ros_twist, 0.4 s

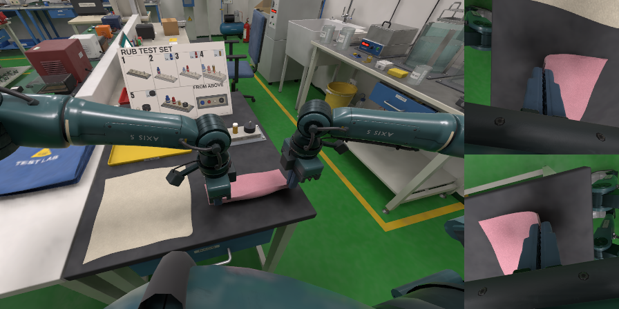R 387 -264 855, 0 0 -100, -100 1 0, 2. L 387 -54 855, 0 0 -100, 100 -2 0, 2. Base. Camera 109 -20 1281, 70 -18 -69, -25 -97 0

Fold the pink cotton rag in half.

right_twist: {linear: {x: -0.060, y: 0.003, z: -0.082}, angular: {x: 0.00, y: 0.00, z: 0.00}}
right_gripper: {position: 0.003}
left_twist: {linear: {x: -0.058, y: 0.001, z: -0.080}, angular: {x: -0.01, y: 0.02, z: 0.02}}
left_gripper: {position: 0.000}
cmd_vel: {linear: {x: 0.000, y: 0.000}, angular: {z: 0.000}}
